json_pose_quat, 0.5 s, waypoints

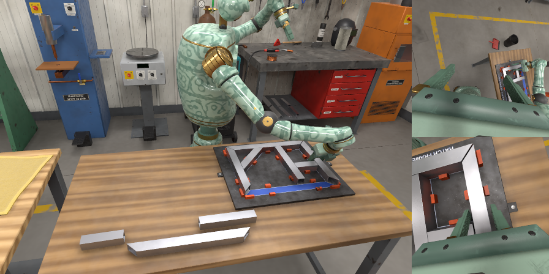R 528 -311 38, -14 45 -88, 95 31 0, 46. L 407 210 456, 51 -26 -82, -10 -97 24, 110. Base. Camera 126 -1302 739, -9 84 -54, 99 13 3
{"right": {"position": [0.528, -0.311, 0.038], "rotation": [0.197, -0.570, -0.784, -0.145], "gripper": 0.046}, "left": {"position": [0.407, 0.210, 0.456], "rotation": [0.130, 0.954, -0.018, 0.269], "gripper": 0.110}, "base": [0.000, 0.000, 0.000]}

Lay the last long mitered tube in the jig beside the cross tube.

{"right": {"position": [0.526, -0.311, 0.056], "rotation": [0.197, -0.570, -0.784, -0.147]}, "left": {"position": [0.407, 0.210, 0.455], "rotation": [0.132, 0.954, -0.018, 0.268]}, "base": [0.000, 0.000, 0.001]}
